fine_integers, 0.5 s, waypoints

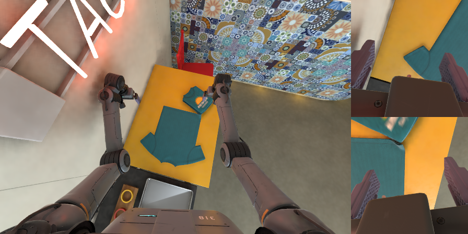R 600 -224 1049, 0 0 -100, 0 -100 0, 94. L 545 289 1102, 0 0 -100, 0 -100 0, 94. Base. Camera 212 2 1827, 31 1 -95, 3 -100 0
60040,-22410,104890,31415,4,-3,9400,54474,28941,110230,-31415,0,1,9400,0,0,0

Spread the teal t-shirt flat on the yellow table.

60071,-22429,104916,31413,9,7,9400,54503,28920,110241,-31416,-6,-4,9400,141,-707,277
